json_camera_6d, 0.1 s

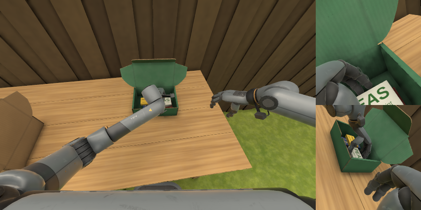R 298 22 591, -4 57 82, -72 -59 37, 63, tips 17 7 124, 27 87 125, 6 87 125, -16 87 121. L 32 -23 770, 26 58 78, 4 80 -60, 69, tips 17 -4 124, 27 -89 125, 6 -89 125, -16 -90 121. Base. Head -1 53. Camera 641, 0 -60 -80
{"right": {"position": [0.298, 0.022, 0.591], "rotation": [-0.698, 0.570, -0.434, -0.715, -0.590, 0.374], "gripper": 0.063, "thumb": [0.017, 0.007, 0.124], "index": [0.027, 0.087, 0.125], "middle": [0.006, 0.087, 0.125], "ring": [-0.016, 0.087, 0.121]}, "left": {"position": [0.032, -0.023, 0.770], "rotation": [0.966, -0.186, -0.179, 0.041, 0.796, -0.604], "gripper": 0.069, "thumb": [0.017, -0.004, 0.124], "index": [0.027, -0.089, 0.125], "middle": [0.006, -0.089, 0.125], "ring": [-0.016, -0.090, 0.121]}, "base": [0.000, 0.000, 0.000], "head": [-0.010, 0.931]}

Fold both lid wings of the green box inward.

{"right": {"position": [0.297, 0.022, 0.591], "rotation": [-0.698, 0.570, -0.434, -0.715, -0.590, 0.374], "gripper": 0.064, "thumb": [0.017, 0.007, 0.124], "index": [0.027, 0.087, 0.125], "middle": [0.006, 0.087, 0.125], "ring": [-0.016, 0.086, 0.121]}, "left": {"position": [0.032, -0.040, 0.748], "rotation": [0.966, -0.186, -0.179, 0.041, 0.796, -0.603], "gripper": 0.070, "thumb": [0.018, -0.004, 0.124], "index": [0.028, -0.090, 0.125], "middle": [0.006, -0.090, 0.125], "ring": [-0.017, -0.091, 0.121]}, "base": [0.000, 0.000, 0.000], "head": [-0.010, 0.931]}
